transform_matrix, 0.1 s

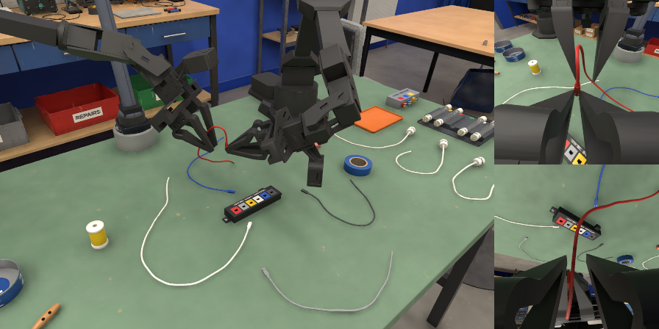R 312 56 937, 49 44 -75, -71 71 -4, 20. L 350 80 935, -60 -64 -47, -70 71 -8, 5. Camera 816 -196 1268, -69 46 -56, 54 84 1
right matrix: -0.513 -0.707 0.487 0.312 -0.553 0.706 0.442 0.056 -0.656 -0.043 -0.753 0.937; gripper: 0.020
left matrix: -0.385 -0.701 -0.600 0.350 -0.287 0.709 -0.644 0.080 0.877 -0.076 -0.474 0.935; gripper: 0.005

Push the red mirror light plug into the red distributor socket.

right matrix: -0.512 -0.707 0.488 0.312 -0.555 0.706 0.441 0.056 -0.656 -0.045 -0.753 0.937
left matrix: -0.386 -0.701 -0.599 0.350 -0.288 0.709 -0.644 0.080 0.877 -0.076 -0.475 0.935; gripper: 0.000
